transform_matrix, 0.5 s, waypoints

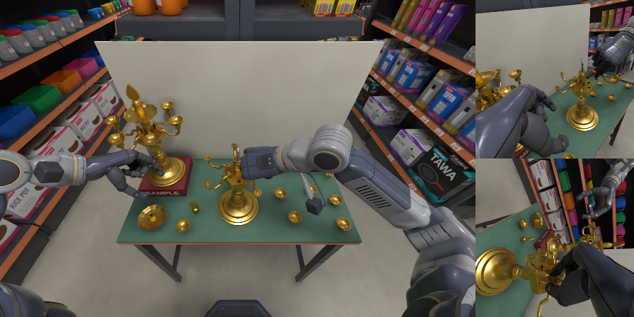R 443 -41 256, 55 6 -84, -12 99 -1, 1, tips 15 35 124, 16 56 125, 6 45 63, -10 42 56, -22 42 51. L 386 212 292, -6 -52 -85, -90 40 -18, 32, tips 15 -14 124, 15 -79 125, 6 -43 74, -10 -40 66, -21 -39 59. Base. Head 0 47. Camera 112 1 673, 68 0 -73, 0 -100 0
right matrix: -0.830 -0.117 0.546 0.443 -0.102 0.993 0.059 -0.041 -0.549 -0.006 -0.836 0.256; gripper: 0.001; thumb: 0.015 0.035 0.124; index: 0.016 0.056 0.125; middle: 0.006 0.045 0.063; ring: -0.010 0.042 0.056; little: -0.022 0.042 0.051
left matrix: -0.435 -0.898 -0.064 0.386 -0.752 0.401 -0.523 0.212 0.496 -0.179 -0.850 0.292; gripper: 0.032; thumb: 0.015 -0.014 0.124; index: 0.015 -0.079 0.125; middle: 0.006 -0.043 0.074; ring: -0.010 -0.040 0.066; little: -0.021 -0.039 0.059
base: 0.000 0.000 0.000
head: -0.001 0.819

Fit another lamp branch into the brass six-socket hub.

right matrix: -0.837 -0.100 0.539 0.449 -0.083 0.995 0.057 -0.003 -0.541 0.003 -0.841 0.250; gripper: 0.000; thumb: 0.019 0.065 0.110; index: 0.022 0.028 0.111; middle: 0.006 0.045 0.062; little: -0.021 0.042 0.051
left matrix: -0.435 -0.898 -0.064 0.387 -0.752 0.401 -0.523 0.212 0.496 -0.179 -0.850 0.292
